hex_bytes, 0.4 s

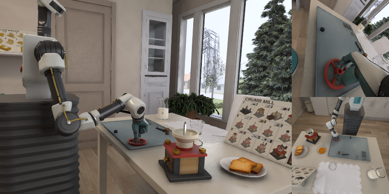R -38 363 1067, 0 100 0, 17 0 99, 17, tips 15 30 124, 24 61 125, 6 62 125, -10 40 65, -21 39 59. Base. Camera 1143, 0 12 99, 100 -3 0

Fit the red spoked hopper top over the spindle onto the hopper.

7FC804668800800800FDF80082A7EB7FE7EB7F78007F17F08017FF7E38068037E2800800800
